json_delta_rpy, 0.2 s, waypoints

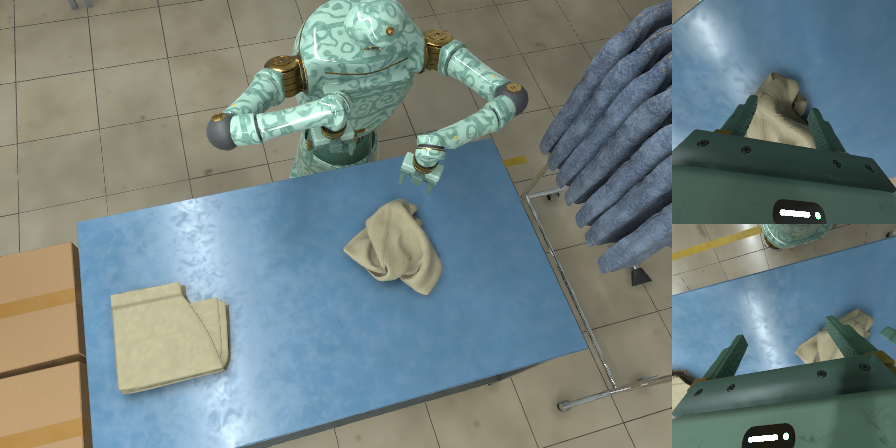R 377 -166 228, 0 0 -100, 0 100 0, 110. L 492 68 147, -1 -1 -100, 63 78 -1, 71. Base. Camera 1141 -436 1497, -39 16 -91, 27 96 6

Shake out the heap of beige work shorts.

{"right": {"position": {"x": -0.1, "y": -0.1, "z": -0.1}}, "left": {"position": {"x": 4.1, "y": -17.6, "z": -22.1}, "rotation": {"roll": -0.1, "pitch": -0.5, "yaw": -6.3}, "grip": 0.62}, "base": {"forward": 0.0, "left": -0.1, "turn_left": 0.0}}
